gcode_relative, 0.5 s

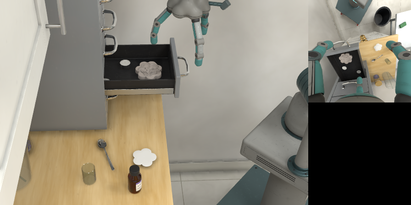R 360 305 350, 0 0 -100, -3 100 0, 172, tips 0 -96 179, 83 48 180, -83 48 180. Camera -288 1202 1092, 48 -57 -67, -75 -66 2

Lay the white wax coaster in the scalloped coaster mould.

G91 G1 X-8.8 Y29.1 Z-35.2 A0.5 B-0.3 C17.7 S138.0
M100 (thumb) 0.0 10.4 -0.3
M100 (index) -17.3 -9.3 -0.2
M100 (middle) 17.3 -9.4 -0.2
